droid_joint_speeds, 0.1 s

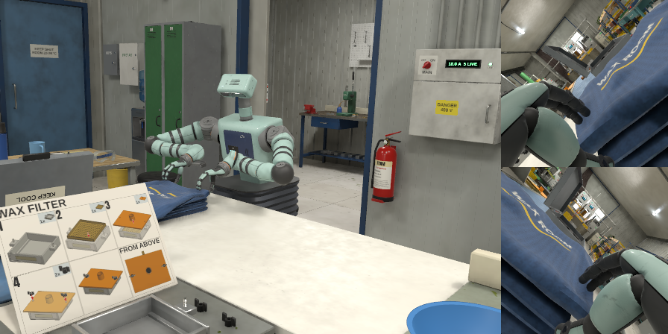R joints 70 52 -75 142 48 -128 140, 461 -105 888, 47 1 -88, 88 1 47, 52, tips 12 7 105, 18 71 105, 3 71 105. L joints 63 55 -67 143 44 -123 132, 467 127 888, 46 0 -89, -89 -1 -46, 52, tips 13 -7 104, 18 -71 105, 4 -71 105. Torso joints 175. Base. Camera 1838 1620 1386, -73 -66 -19, -67 74 3

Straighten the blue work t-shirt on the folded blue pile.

[0.08, 0.02, 0.23, 0.05, 0.46, -0.11, -0.03, 0.36, 0.000, 0.000, 0.000, 0.000, 0.000, 0.000, 0.000, 0.000, 0.000, 0.08, 0.01, 0.23, 0.06, 0.47, -0.14, -0.01, 0.35, 0.000, 0.000, 0.000, 0.000, 0.000, 0.000, 0.000, 0.000, 0.000, 0.000, 0.000, 0.000, 0.00]
